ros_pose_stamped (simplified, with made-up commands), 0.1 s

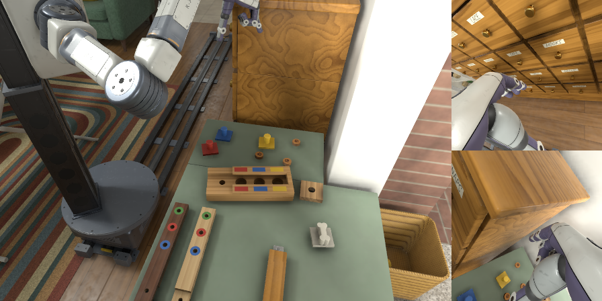R 500 -375 341, 0 0 -100, 100 0 0, 72, tips 15 -12 123, 15 106 124, 6 44 74, -10 40 66, -21 39 60. L 442 91 255, 0 0 -100, -100 0 0, 96, tips 15 12 123, 21 -106 124, 4 -106 125, -13 -107 122, -28 -104 102. Camera 146 -1126 693, 27 68 -68, 92 -39 -2
right_pose: {position: {x: 0.5003, y: -0.3746, z: 0.3406}, orientation: {x: 0.707, y: 0.707, z: 0.000, w: 0.000}}
right_gripper: {position: 0.0718}
right_thumb: {thumb_x: 0.0151, thumb_y: -0.0123, thumb_z: 0.1230}
right_index: {index_x: 0.0154, index_y: 0.1055, index_z: 0.1238}
right_middle: {middle_x: 0.0057, middle_y: 0.0436, middle_z: 0.0742}
right_ring: {ring_x: -0.0097, ring_y: 0.0404, ring_z: 0.0663}
right_little: {little_x: -0.0211, little_y: 0.0390, little_z: 0.0600}
left_pose: {position: {x: 0.4423, y: 0.0908, z: 0.2547}, orientation: {x: 0.707, y: -0.707, z: 0.000, w: 0.000}}
left_gripper: {position: 0.0960}
left_thumb: {thumb_x: 0.0151, thumb_y: 0.0120, thumb_z: 0.1231}
left_index: {index_x: 0.0211, index_y: -0.1057, index_z: 0.1242}
left_middle: {middle_x: 0.0040, middle_y: -0.1062, middle_z: 0.1253}
left_ring: {ring_x: -0.0125, ring_y: -0.1069, ring_z: 0.1216}
left_little: {little_x: -0.0281, little_y: -0.1044, little_z: 0.1022}

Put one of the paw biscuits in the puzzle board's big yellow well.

right_pose: {position: {x: 0.5060, y: -0.3791, z: 0.3296}, orientation: {x: 0.707, y: 0.708, z: 0.000, w: 0.000}}
right_gripper: {position: 0.0670}
right_thumb: {thumb_x: 0.0151, thumb_y: -0.0073, thumb_z: 0.1240}
right_index: {index_x: 0.0154, index_y: 0.1005, index_z: 0.1248}
right_middle: {middle_x: 0.0057, middle_y: 0.0435, middle_z: 0.0740}
right_ring: {ring_x: -0.0098, ring_y: 0.0406, ring_z: 0.0662}
right_little: {little_x: -0.0206, little_y: 0.0390, little_z: 0.0601}
left_pose: {position: {x: 0.4420, y: 0.0912, z: 0.2548}, orientation: {x: 0.707, y: -0.707, z: 0.000, w: 0.000}}
